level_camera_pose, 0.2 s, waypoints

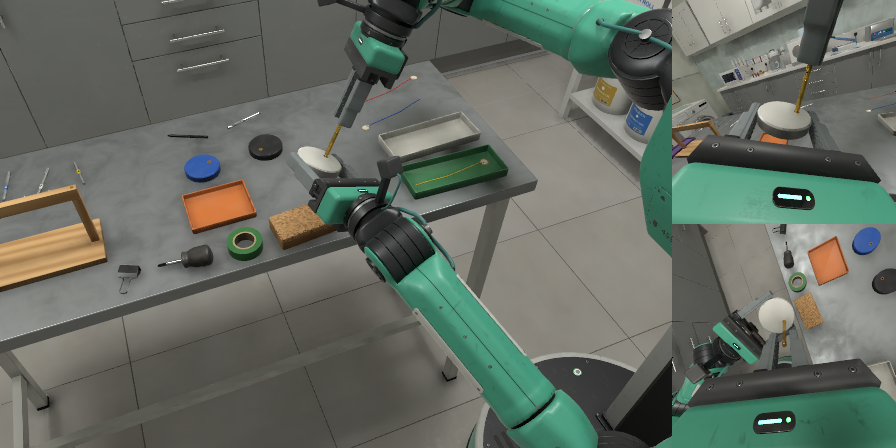R 11 528 699, -40 88 -25, -19 19 96, 17. L -33 595 669, -55 0 84, 74 46 49, 69. Camera 1646, 0 74 67, 100 0 0
R503632425460588475481519596017 L492649417445500584574546549069

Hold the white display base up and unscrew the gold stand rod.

R503632425460588475525537590017 L492649417445500584574546549059
